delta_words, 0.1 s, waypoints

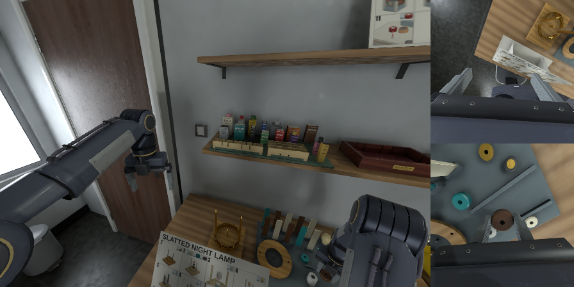R 475 765 330, 0 100 1, 67 1 -74, 41. L -211 331 381, 0 100 0, 100 0 5, 110. Base. Camera 1591, 0 41 91, 100 0 0

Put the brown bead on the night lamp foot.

R left 16 up 17 away 5 cw 1 close 9 L away 1 tipaway 0 B501500501
